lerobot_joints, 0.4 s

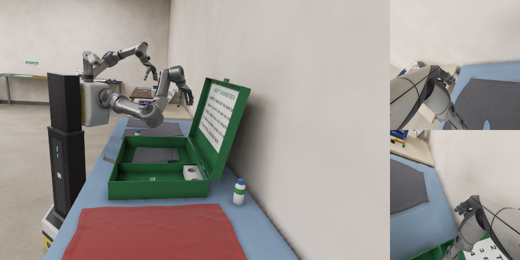R joints -23 81 65 127 94 -94 25, 385 -554 310, 0 0 -100, 100 0 0, 104, tips 9 -10 133, 25 112 135, 7 113 135, -11 113 131. L joints 120 35 -66 80 -95 98 -109, 557 -83 431, 0 0 -100, -100 0 0, 104, tips 9 10 133, 25 -112 135, 6 -113 135, -11 -113 131. Torso joints 625. Base. Camera -856 -1465 557, 81 52 -26, 56 -83 8
{"right_j1.pos": -23.4, "right_j2.pos": 81.2, "right_j3.pos": 64.8, "right_j4.pos": 126.9, "right_j5.pos": 94.1, "right_j6.pos": -94.4, "right_j7.pos": 24.9, "right_grip.pos": 100, "right_thumb_x.pos": 8.8, "right_thumb_y.pos": -10.0, "right_thumb_z.pos": 133.1, "right_index_x.pos": 24.9, "right_index_y.pos": 112.2, "right_index_z.pos": 134.9, "right_middle_x.pos": 6.5, "right_middle_y.pos": 112.7, "right_middle_z.pos": 135.3, "right_ring_x.pos": -11.4, "right_ring_y.pos": 113.1, "right_ring_z.pos": 131.3, "left_j1.pos": 119.7, "left_j2.pos": 34.7, "left_j3.pos": -65.7, "left_j4.pos": 79.8, "left_j5.pos": -95.4, "left_j6.pos": 97.8, "left_j7.pos": -109.3, "left_grip.pos": 100, "left_thumb_x.pos": 8.8, "left_thumb_y.pos": 9.9, "left_thumb_z.pos": 133.1, "left_index_x.pos": 24.9, "left_index_y.pos": -112.5, "left_index_z.pos": 134.8, "left_middle_x.pos": 6.5, "left_middle_y.pos": -112.6, "left_middle_z.pos": 135.3, "left_ring_x.pos": -11.4, "left_ring_y.pos": -113.2, "left_ring_z.pos": 131.3, "t1.pos": 624.8, "forward.pos": 0.0, "left.pos": 0.0, "turn_left.pos": 0.0}

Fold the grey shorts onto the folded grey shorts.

{"right_j1.pos": -23.5, "right_j2.pos": 80.8, "right_j3.pos": 64.9, "right_j4.pos": 126.7, "right_j5.pos": 94.0, "right_j6.pos": -94.5, "right_j7.pos": 24.4, "right_grip.pos": 100, "right_thumb_x.pos": 8.8, "right_thumb_y.pos": -9.9, "right_thumb_z.pos": 133.1, "right_index_x.pos": 24.9, "right_index_y.pos": 112.2, "right_index_z.pos": 134.9, "right_middle_x.pos": 6.5, "right_middle_y.pos": 112.7, "right_middle_z.pos": 135.4, "right_ring_x.pos": -11.4, "right_ring_y.pos": 113.0, "right_ring_z.pos": 131.4, "left_j1.pos": 120.0, "left_j2.pos": 34.1, "left_j3.pos": -65.8, "left_j4.pos": 79.4, "left_j5.pos": -95.5, "left_j6.pos": 97.9, "left_j7.pos": -109.2, "left_grip.pos": 100, "left_thumb_x.pos": 8.8, "left_thumb_y.pos": 9.9, "left_thumb_z.pos": 133.1, "left_index_x.pos": 24.9, "left_index_y.pos": -112.5, "left_index_z.pos": 134.8, "left_middle_x.pos": 6.5, "left_middle_y.pos": -112.6, "left_middle_z.pos": 135.3, "left_ring_x.pos": -11.4, "left_ring_y.pos": -113.2, "left_ring_z.pos": 131.3, "t1.pos": 624.8, "forward.pos": 21.9, "left.pos": 92.2, "turn_left.pos": 11.0}
